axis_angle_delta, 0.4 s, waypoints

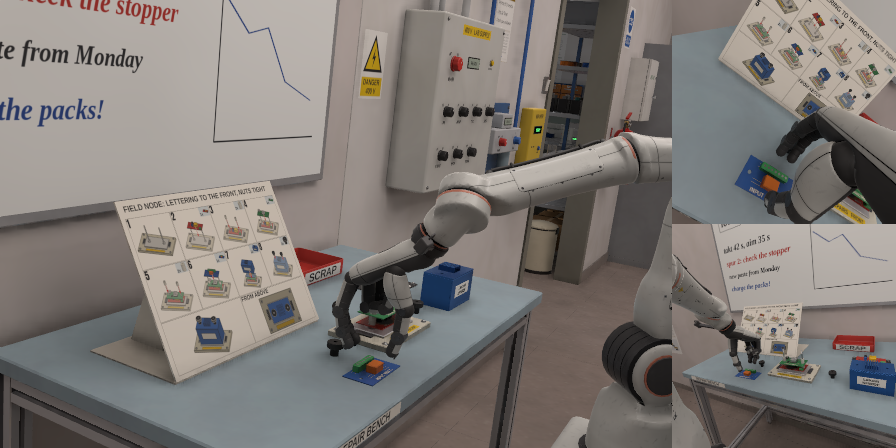R 468 250 55, -4 0 -100, 100 0 -4, 58, tips 20 28 177, 33 107 178, 7 108 178, -14 57 94, -31 55 85. Base. Camera -67 1358 513, 48 -85 -21, -85 -51 10

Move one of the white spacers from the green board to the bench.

position: 0.2 -0.5 0.9; rotation: -0.30 0.95 -0.12 0.1; gripper: 4.4; thumb: 0.1 1.0 0.0; index: 0.0 -0.8 0.0; middle: 0.2 -0.7 0.0; ring: 0.0 0.1 0.0; little: 0.1 -0.1 -0.1
